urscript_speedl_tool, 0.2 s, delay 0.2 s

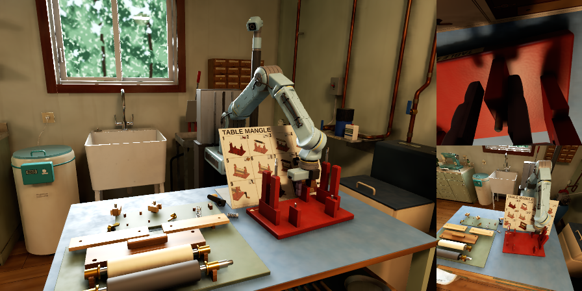R 327 398 957, -1 100 2, 91 0 41, 28. Base. Camera 454, 0 23 97, 100 -1 0

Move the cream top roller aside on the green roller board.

speedl(in_tool([0.001, 0.005, -0.057, 0.00, 0.00, 0.00]), a=5)
rq_move(155)
set_base([0.000, 0.000, 0.00])
